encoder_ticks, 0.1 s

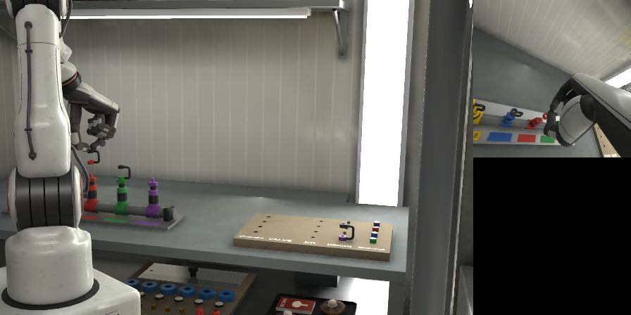R joints -60 -1 113 -53 57 55, 402 414 176, 0 0 -100, 99 17 0, 0, tips 24 50 155, 26 80 157, 9 64 89, -14 61 80, -31 59 73. Torso joints 459. Base. Camera -445 -993 472, 69 70 -19, 71 -70 1
1366,2033,3335,1445,2702,2675,0,24,50,155,26,80,157,9,64,89,-14,61,80,-31,59,73,459,0,0,2048

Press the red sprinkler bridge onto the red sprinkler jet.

1365,2033,3335,1444,2702,2677,0,25,60,151,27,71,153,9,64,89,-14,60,79,-30,59,73,459,0,0,2048
